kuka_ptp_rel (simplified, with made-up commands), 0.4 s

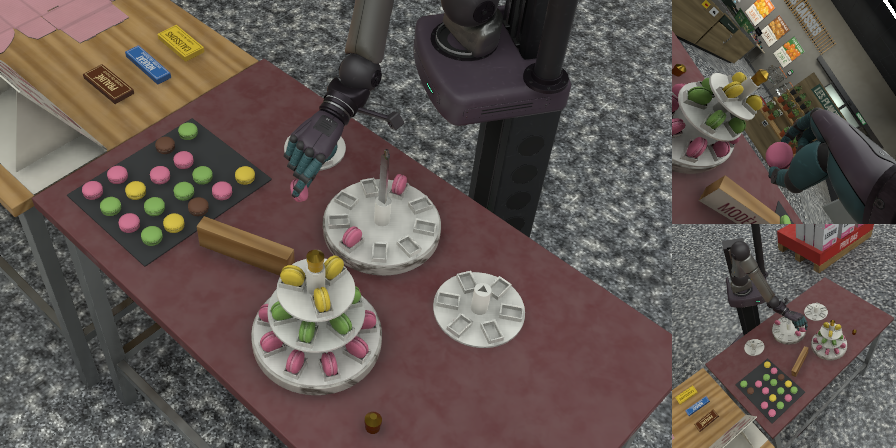R joints -13 30 23 126 -11 -41 -23, 468 318 218, 49 25 -83, 44 75 49, 23, tips 15 20 124, 15 72 125, 6 45 63, -10 42 56, -22 42 51. Torso joints 752. Base. Camera 664 1454 1439, -15 -64 -75, -98 22 1

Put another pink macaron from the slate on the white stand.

PTP_REL {A1 -22.16, A2 0.03, A3 -6.42, A4 0.61, A5 29.34, A6 -0.47, A7 -26.52}
GRIP(7.8)
